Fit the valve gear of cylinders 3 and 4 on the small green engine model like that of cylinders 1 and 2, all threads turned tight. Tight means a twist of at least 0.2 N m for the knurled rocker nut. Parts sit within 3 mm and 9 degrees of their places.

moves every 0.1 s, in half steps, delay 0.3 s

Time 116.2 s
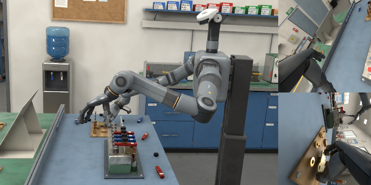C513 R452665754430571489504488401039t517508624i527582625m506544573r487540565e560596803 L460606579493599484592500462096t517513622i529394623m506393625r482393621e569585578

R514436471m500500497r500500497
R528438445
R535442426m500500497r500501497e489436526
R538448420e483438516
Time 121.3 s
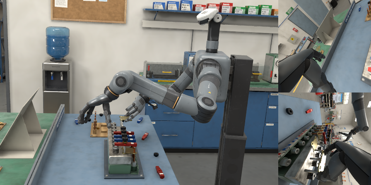C513 R488630679424565491501488401037t516509624i527581625m506545564r486543556e564614784 L460606579493599484592500462096t517513622i529394623m506393625r482393621e569585578

R502534501
R500544500
R500546500
R502540501
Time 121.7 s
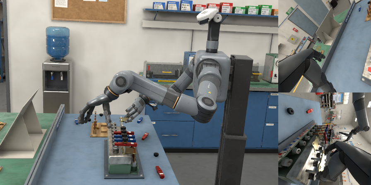C513 R488632679424565491501487401037t517509624i527581625m506545564r486543556e565614784 L460606579493599484592500462096t517513622i529394623m506393625r482393621e569585578

R502530501
R502520501
hold
hold
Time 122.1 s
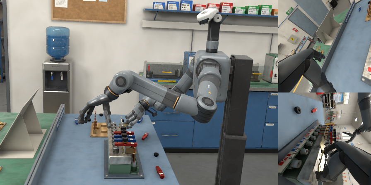C513 R488641679424565491501487401037t517509624i527581625m506545564r486543556e569617783 L460606579493599484592500462096t517513622i529394623m506393625r482393621e569585578

hold
Rt504516499i498485498
Rt501505500i499495500
Rt500499500i500501500
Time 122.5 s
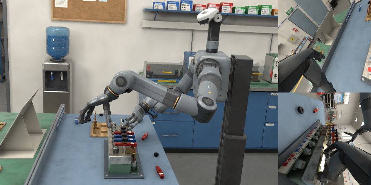C513 R488643679424564491501488401037t515510624i527581625m506545564r486543556e570618782 L460606579493599484592500462096t517513622i529394623m506393625r482393621e569585578

Rt500499500i500501500
Rt500498500i500502500
Rt500498500i500502500
Rt501495500i501504500
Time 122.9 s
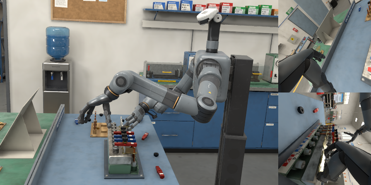C513 R488643679424565491501488401039t515508624i527582625m506545564r486543556e570618782 L460606579493599484592500462096t517513622i529394623m506393625r482393621e569585578

Rt501495500i501505500
R498502499t501495500i500505500
hold
R502502501t502497500i500499500
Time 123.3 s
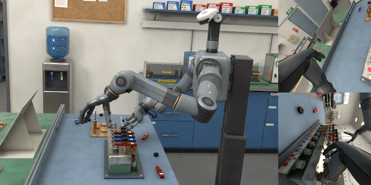C513 R488643679424565491501487401042t514507624i527584625m506545564r486543556e570618782 L460606579493599484592500462096t517513622i529394623m506393625r482393621e569585578

R510498503t503499500m500499511r500498510
R519492503t503506500i499493500m500499510r500498509
R534482504t503513501i499488500m500500505r500499505
R542468505t501501500i500502500m500500503r500500503
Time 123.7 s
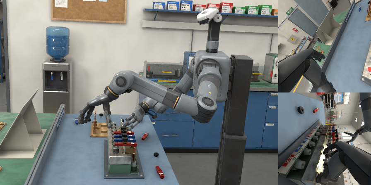C513 R488643679424565491501488401048t514503624i527589625m506545564r486543556e570618782 L460606579493599484592500462096t517513622i529394623m506393625r482393621e569585578

R531442505
R514420503m500500503
R502418501r500500501
R498428499
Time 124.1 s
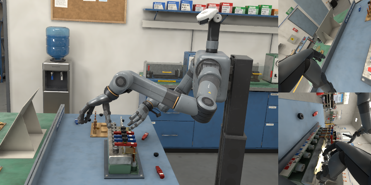C513 R495640680424565491501487401035t517510624i527580625m506544572r487541564e573618784 L460606579493599484592500462096t517513622i529394623m506393625r482393621e569585578

R498448499
R500468500
R502484501
hold
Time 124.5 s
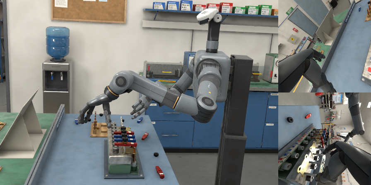C513 R497623680424565491501487401045t517505624i527588625m506544575r487540566e567614786 L460606579493599484592500462096t517513622i529394623m506393625r482393621e569585578

R500500500
hold
hold
Rt500498500i500503500m500500504
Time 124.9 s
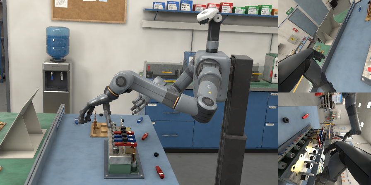C513 R497619680424565491501488401045t517504624i527588625m506544575r487540566e565613787 L460606579493599484592500462096t517513622i529394623m506393625r482393621e569585578

Rt500493500i501509500m500503520
Rt500488499i501512500m500525541
Rt500486499i501515499m500549543
Rt500489498m500558528
hold
Rm500520500
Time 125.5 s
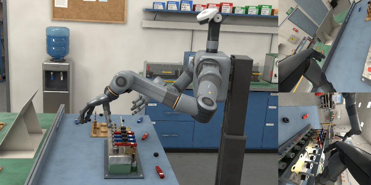C513 R497619680424565491501488401057t517498624i528596625m506547597r487540566e565613786 L460606579493599484592500462096t517513622i529394623m506393625r482393621e569585578

hold
hold
R500498500t500502501i500499500m500499500
R499490502t500513502i499494501m500493500
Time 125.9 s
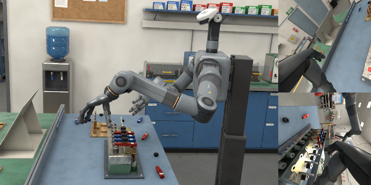C513 R497619680424565491501488401096t516488622i529605624m506604625r487540566e565613786 L460606579493599484592500462096t517513622i529394623m506393625r482393621e569585578

R494480504t500518502i499489500m500488500
R479472512499504493500i499491499m500488500
R462472523499506484500t500510500m500488500
R441492538498510477500t500511500i499494499m500488500
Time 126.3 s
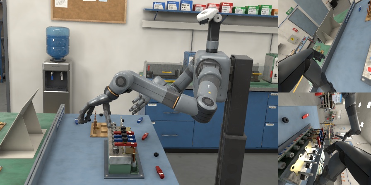C513 R496618680424565491501488401089t516494623i528598626m506602624r487540566e564613787 L460606579493599484592500462096t517513622i529394623m506393625r482393621e569585578

R424516549499514470500t500514500i499489500m500488500
R416528556499516466500t500513500i499487500m500488500
R413530557499516466500t500510500i499488500m500488500
R413530557498514468500t500509500i499488500m500488500e468472497
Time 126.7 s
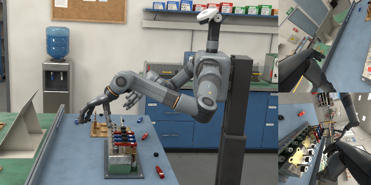C513 R487615686433574495494487401061t517510624i527588625m506586624r487540566e558607788 L460606579493599484592500462096t517513622i529394623m506393625r482393621e569585578

R413528557496516467500t500509500i499488500m500488500
R414530555497516465500t500501500i500499500m500499500
R413532557499516466500t501508498i500496499m500496499r500500499
R413530557499516466500t500500499i500499500m500499500r500500501
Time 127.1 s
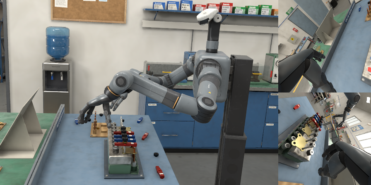C513 R469622699454589500480489403032t516523624i526572625m506572625r487540566e551600789 L460606579493599484592500462096t517513622i529394623m506393625r482393621e569585578

R416530556500514469500t501507498i500494499m500495499r500500499
R427532548500512473500t501511497i499493499m500493498r500500497
R443536538500512478500t500497501i500500501m500501500r500500501
R469540522499508488500t500502500i500499500m500498500r500500501
